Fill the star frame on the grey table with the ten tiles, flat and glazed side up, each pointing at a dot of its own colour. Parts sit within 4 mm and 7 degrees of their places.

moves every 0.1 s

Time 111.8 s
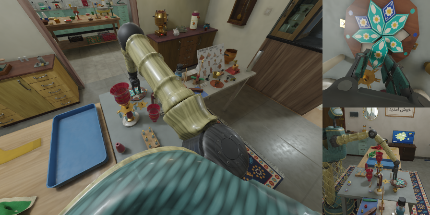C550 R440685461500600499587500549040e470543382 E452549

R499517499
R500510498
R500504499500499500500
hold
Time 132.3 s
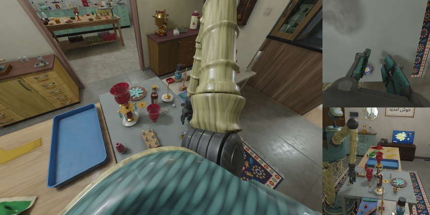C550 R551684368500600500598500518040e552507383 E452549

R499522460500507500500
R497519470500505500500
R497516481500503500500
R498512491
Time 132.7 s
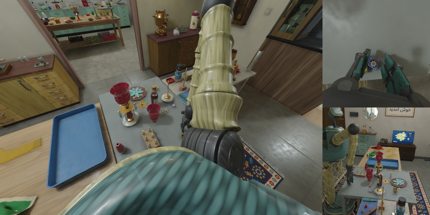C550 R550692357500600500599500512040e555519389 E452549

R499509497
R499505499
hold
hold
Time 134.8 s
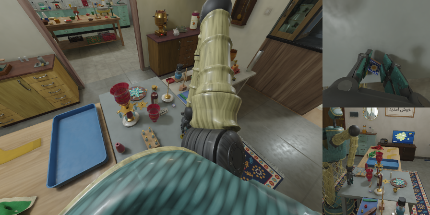C550 R550693357500600500599500512032e556523391 E452549

R498475508500499500500
R495477518500498500500
R493481529
R489484539500498500500
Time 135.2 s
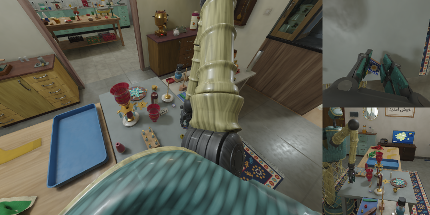C550 R547683367500600500599500514032e551509385 E452549

R486485545500498500500
R484483548500497500500
R483481546500497500500
R482479544501497500500
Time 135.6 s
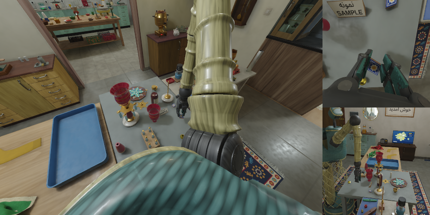C550 R541675388500600500598500518032e541500380 E452549

R480477544501497500500
R479475543500497500500
R478474541500497500500
R478474539500497500500
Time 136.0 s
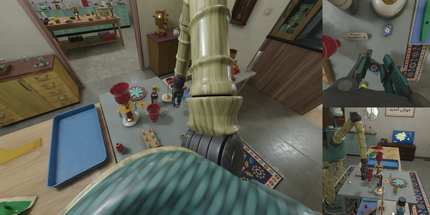C550 R532664406500600500597500523032e532493374 E452549

R477474539500496500500e479486487
R475474539501496500500
R473475538501497500500
R472475537500497500500
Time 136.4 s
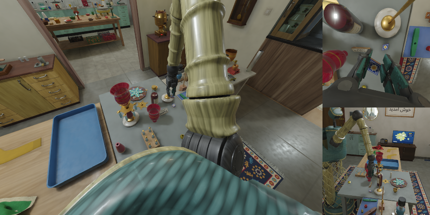C550 R521652423500600500596500528032e523489370 E452549

R471476537500496500500
R469478537500496501500
R467481536501496501500
R464485536501497500500
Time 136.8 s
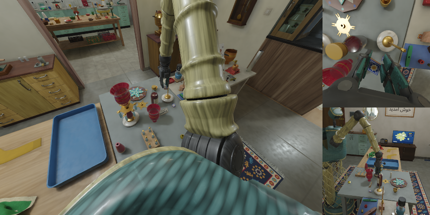C550 R507643439500600500594500533032e516489369 E452549

R462489535501497500500
R459493534500496500500
R458499532500496500500
R457507530501497501500
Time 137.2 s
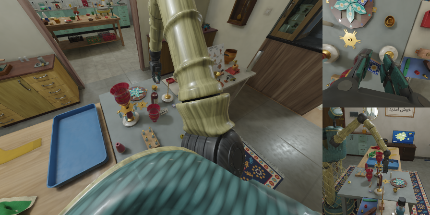C550 R489640454501600499592500538032e506496372 E452549

R457513527501497501500
R457520524501497501500
R458526521501497500500
R460532518501497500500
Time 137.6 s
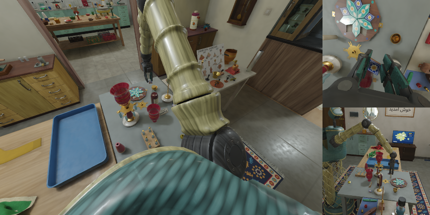C550 R471649465501600500590499543032e495510379 E452549

R462535515501497501500
R465539513501497501500
R468542511501497501500
R469544508501497501500
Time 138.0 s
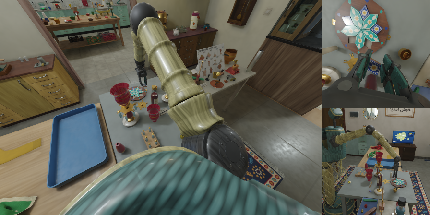C550 R456666470500600500588500547032e485528384 E452549

R471545506
R476543504501498500500
R480539502
R485531501501499501500
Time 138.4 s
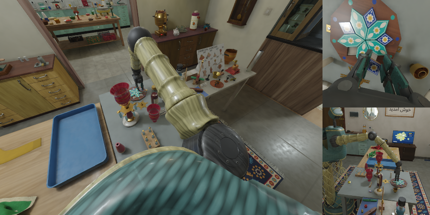C550 R445683472501600500587499549032e478547387 E452549

R490524500500499501500
R495516500
R499510500
hold
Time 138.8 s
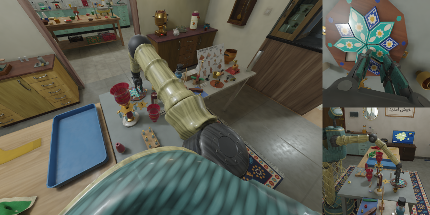C550 R443690473500600500587500550032e477554388 E452549

hold
hold
hold
R500501499
R500503498
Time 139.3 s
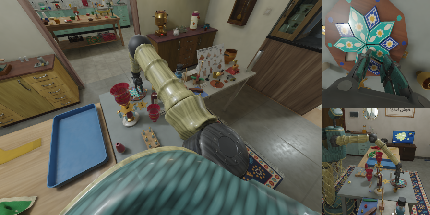C550 R443690473500600500587500550032e477554388 E452549

R501504498
R500505498
R500505499500499500500
R499505500
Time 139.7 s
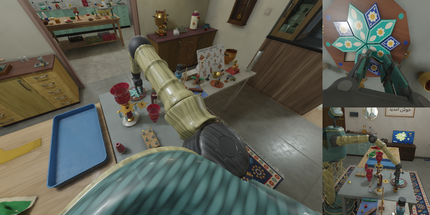C550 R444692472500600500586500550032e477556389 E452549

R499504501
R499504500
R499504500
R499503499
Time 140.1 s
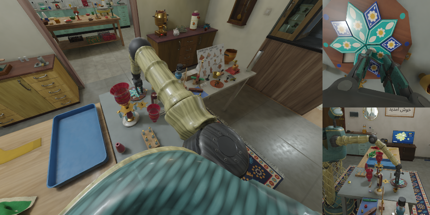C550 R443693472500600500586500550032e477557389 E452549

hold
hold
R500500500
R500500500500500500515
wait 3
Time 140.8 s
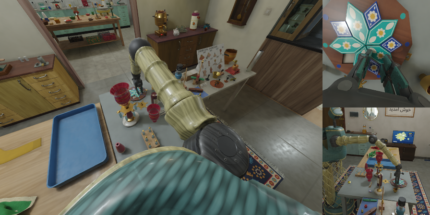C550 R443693472500600500586500550032e477558389 E452549

hold
hold
hold
hold
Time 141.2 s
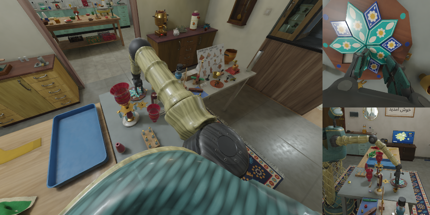C550 R443693472500600500586500550047e477558389 E452549

hold
hold
R500494499
R501487499
R505477498
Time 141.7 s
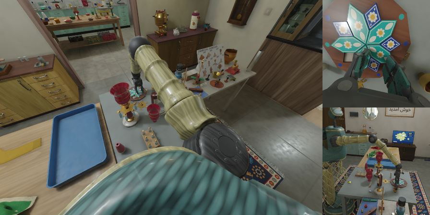C550 R443691472500600500586500550047e477555388 E452549

R512469495
R522464493500501500500
R532463491e516452493
R538463489
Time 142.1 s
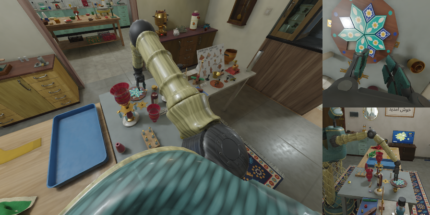C550 R452676470499600500587500550047e482538387 E452549

R540464487
R540465486500501499500
R540465485
R539466484
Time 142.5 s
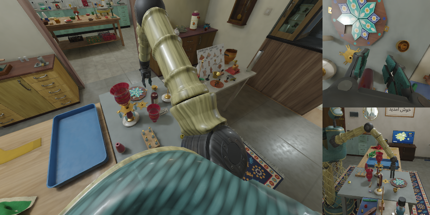C550 R470661464500600501587500549047e493518383 E452549

R539467483499501500500
R540468481
R540469479
R539471477
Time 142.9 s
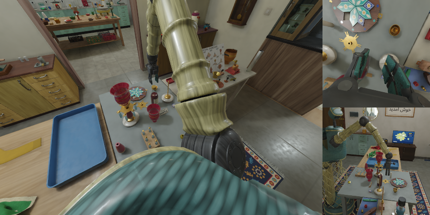C550 R486646456499600501588501548047e505502377 E452549

R540473475499501499500
R542477473
R543483471
R543493470500501499500
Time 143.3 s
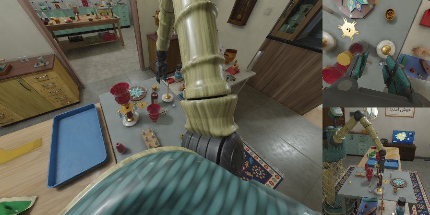C550 R504636445499600500588501547047e518488368 E452549

R542504470
R538517474499501499500
R534528478
R529539483
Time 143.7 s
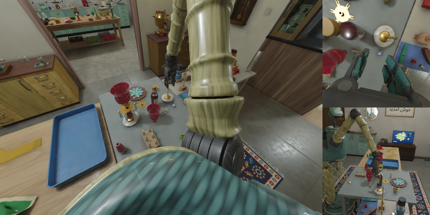C550 R521642433500600500589500546047e528486368 E452549

R525546487
R520550491500501500500
R515552494
R511554496
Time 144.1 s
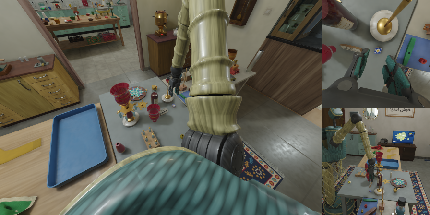C550 R530663429500600500589500545047e533498378 E452549

R508553498500501499500
R505549498
R502545499
R502535499
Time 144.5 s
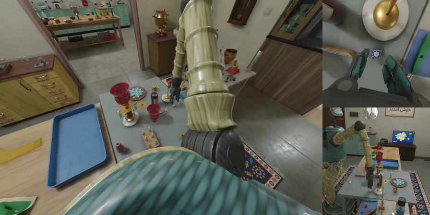C550 R533685428501600499590500544047e534515389 E452549

R501525499
R500516498
R500509499
R499503500
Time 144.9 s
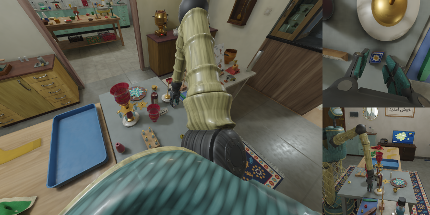C550 R533693428500600500590500544047e534522392 E452549

hold
hold
R499505499
R499510499
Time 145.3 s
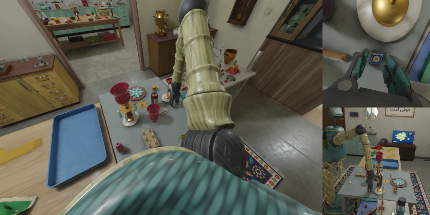C550 R533695428500600500590500545047e534523393 E452549

R500510500
R500507500
R500504499
hold
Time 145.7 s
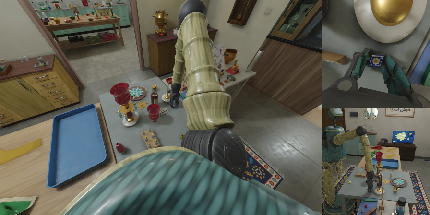C550 R533697428500600500590500545047e533526394 E452549

hold
hold
R500500499500500500478
hold
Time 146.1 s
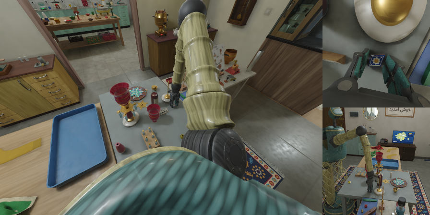C550 R533697428500600500590500545041e534526394 E452549

hold
hold
hold
hold
R499495500500500500490
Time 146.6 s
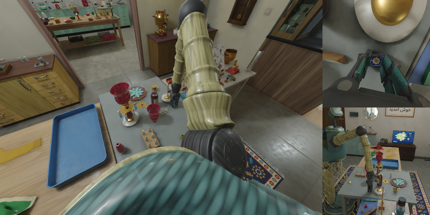C550 R533697428500600500590500545032e534526394 E452549

R499487500
R497476499
R495467498
R490458499
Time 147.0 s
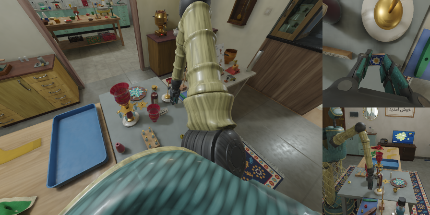C550 R532685428500600500590500545032e533517390 E452549

R486453500
R483451503500499500500
R480452504
R478453508
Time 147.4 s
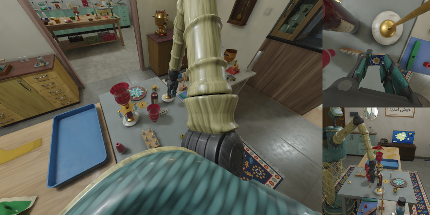C550 R524664430500600500589500545032e529501380 E452549

R476455511
R473457513
R470459515500499500500e481478478
R467462518
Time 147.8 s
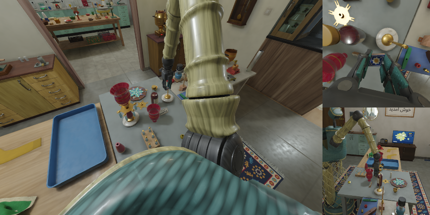C550 R512645436500600500589500546032e522489371 E452549

R465466520
R462472521
R457477521500499500500
R454485520
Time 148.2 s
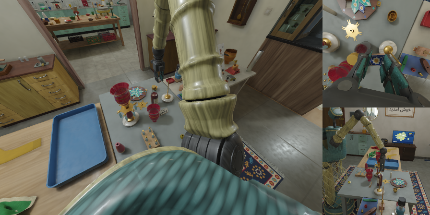C550 R495633445500600500588500547032e512487366 E452549

R452493518
R450503516500499501500
R450511513
R452519509
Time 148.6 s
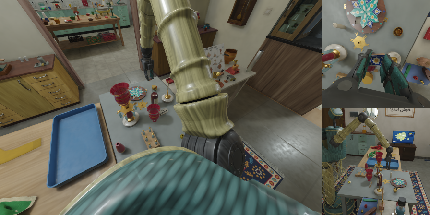C550 R473634452500600499588500548032e499494368 E452549

R454526506
R457532504501499500500
R459535502
R462537501
